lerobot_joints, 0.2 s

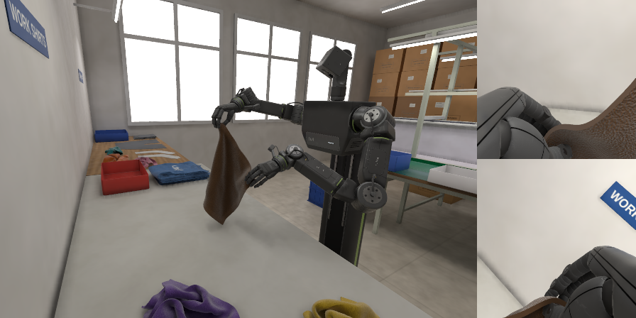R joints 104 46 -91 113 46 -60 68, 595 -100 416, 42 11 -90, 87 22 44, 0, tips 14 37 101, 17 50 105, 4 49 104, -11 45 102, -23 47 92. L joints 28 23 -49 120 -18 -78 99, 549 50 235, 59 -42 -69, -76 -57 -31, 0, tips 14 -36 103, 18 -48 105, 4 -48 105, -10 -44 102, -23 -46 92. Torso joints 793. Base. Camera 981 732 514, -48 -84 -24, -87 49 3
{"right_j1.pos": 103.5, "right_j2.pos": 45.7, "right_j3.pos": -91.3, "right_j4.pos": 113.0, "right_j5.pos": 46.5, "right_j6.pos": -60.0, "right_j7.pos": 67.8, "right_grip.pos": 0, "right_thumb_x.pos": 13.7, "right_thumb_y.pos": 37.3, "right_thumb_z.pos": 101.4, "right_index_x.pos": 17.5, "right_index_y.pos": 50.0, "right_index_z.pos": 104.9, "right_middle_x.pos": 3.9, "right_middle_y.pos": 49.2, "right_middle_z.pos": 104.2, "right_ring_x.pos": -10.7, "right_ring_y.pos": 45.2, "right_ring_z.pos": 102.0, "right_little_x.pos": -23.1, "right_little_y.pos": 47.2, "right_little_z.pos": 91.8, "left_j1.pos": 28.4, "left_j2.pos": 22.9, "left_j3.pos": -48.8, "left_j4.pos": 120.0, "left_j5.pos": -18.0, "left_j6.pos": -78.0, "left_j7.pos": 99.3, "left_grip.pos": 0, "left_thumb_x.pos": 14.2, "left_thumb_y.pos": -35.7, "left_thumb_z.pos": 102.9, "left_index_x.pos": 17.8, "left_index_y.pos": -48.4, "left_index_z.pos": 104.6, "left_middle_x.pos": 3.9, "left_middle_y.pos": -48.3, "left_middle_z.pos": 104.6, "left_ring_x.pos": -10.4, "left_ring_y.pos": -43.9, "left_ring_z.pos": 102.0, "left_little_x.pos": -23.2, "left_little_y.pos": -45.8, "left_little_z.pos": 91.8, "t1.pos": 793.3, "forward.pos": 0.0, "left.pos": 0.0, "turn_left.pos": 0.0}

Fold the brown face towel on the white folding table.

{"right_j1.pos": 102.6, "right_j2.pos": 47.3, "right_j3.pos": -91.9, "right_j4.pos": 113.8, "right_j5.pos": 46.2, "right_j6.pos": -61.0, "right_j7.pos": 68.3, "right_grip.pos": 0, "right_thumb_x.pos": 14.7, "right_thumb_y.pos": 48.4, "right_thumb_z.pos": 96.2, "right_index_x.pos": 17.0, "right_index_y.pos": 39.4, "right_index_z.pos": 100.9, "right_middle_x.pos": 3.2, "right_middle_y.pos": 46.1, "right_middle_z.pos": 102.3, "right_ring_x.pos": -10.7, "right_ring_y.pos": 45.6, "right_ring_z.pos": 102.0, "right_little_x.pos": -22.6, "right_little_y.pos": 47.7, "right_little_z.pos": 91.8, "left_j1.pos": 33.2, "left_j2.pos": 27.1, "left_j3.pos": -48.2, "left_j4.pos": 121.7, "left_j5.pos": -8.8, "left_j6.pos": -79.4, "left_j7.pos": 90.2, "left_grip.pos": 0, "left_thumb_x.pos": 14.7, "left_thumb_y.pos": -51.1, "left_thumb_z.pos": 95.7, "left_index_x.pos": 17.1, "left_index_y.pos": -38.4, "left_index_z.pos": 100.6, "left_middle_x.pos": 4.0, "left_middle_y.pos": -43.7, "left_middle_z.pos": 102.6, "left_ring_x.pos": -10.4, "left_ring_y.pos": -43.9, "left_ring_z.pos": 102.0, "left_little_x.pos": -23.1, "left_little_y.pos": -45.8, "left_little_z.pos": 91.8, "t1.pos": 794.0, "forward.pos": 0.0, "left.pos": 0.1, "turn_left.pos": 0.0}
